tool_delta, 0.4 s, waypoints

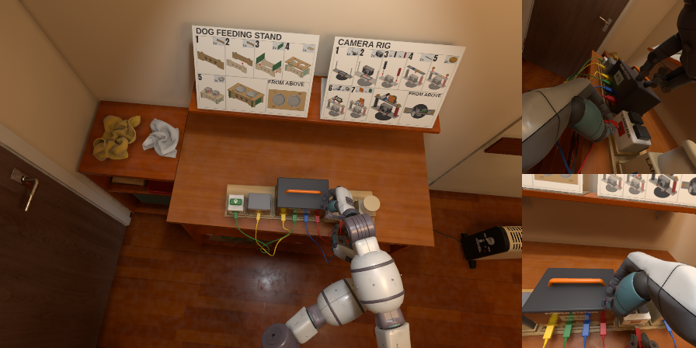R 260 1256 392, -40 91 14, 37 2 93, 0, tips 22 44 153, 24 75 155, 8 54 93. L 342 1367 317, 0 37 93, 100 -7 3, 0, tips 21 -44 153, 24 -72 155, 9 -55 79. Base. Camera 2181, 1 93 38, 100 -1 0

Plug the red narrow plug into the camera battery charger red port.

R495498510500500500503t499497500i500499499m500500500 L499503507502499498500t504474490i505526489m500500500 B500500500
